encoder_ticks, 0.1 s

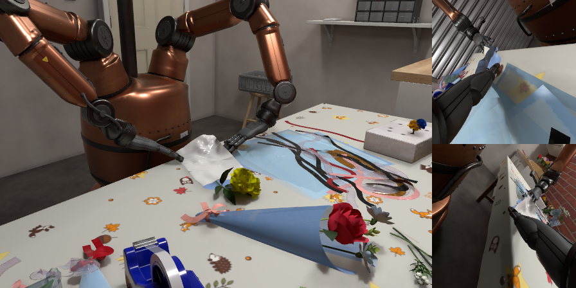R joints 62 50 29 132 -123 -4 13, 320 -193 734, 4 8 -100, 42 91 9, 25, tips 47 87 62, 23 121 81, 4 129 86, -15 122 82. L joints -1 64 -10 89 39 49 -142, 450 58 735, -3 -9 -100, 31 95 -9, 24, tips 46 -87 62, 22 -120 82, 4 -127 87, -15 -121 82. Torso joints 71. Camera 1054 -745 1148, -62 70 -35, 74 67 1
2752,2617,2378,3547,646,2004,2190,25,47,87,62,23,121,81,4,129,86,-15,122,82,2031,2781,1930,3060,2494,2607,433,24,46,-87,62,22,-120,82,4,-127,87,-15,-121,82,71

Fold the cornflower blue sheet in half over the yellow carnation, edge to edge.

2747,2619,2377,3546,648,2012,2192,22,46,88,62,23,121,81,4,124,91,-15,122,82,2023,2766,1928,3069,2490,2609,442,22,46,-87,62,23,-120,81,4,-125,90,-15,-121,83,71
